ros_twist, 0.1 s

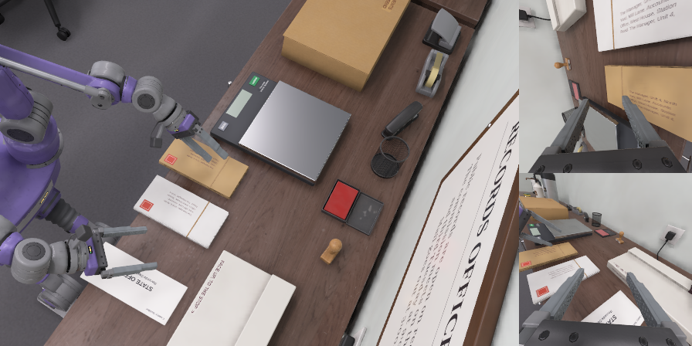R 445 -11 150, 64 66 -40, 74 -67 6, 80. L 439 309 83, 76 6 -65, -65 0 -76, 62. Camera 767 -311 1274, -15 46 -87, 88 46 10

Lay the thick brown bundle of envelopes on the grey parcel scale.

right_twist: {linear: {x: 0.000, y: 0.000, z: 0.000}, angular: {x: 0.00, y: 0.00, z: 0.00}}
right_gripper: {position: 0.080}
left_twist: {linear: {x: -0.229, y: -0.005, z: -0.019}, angular: {x: 0.11, y: -0.06, z: 0.11}}
left_gripper: {position: 0.062}
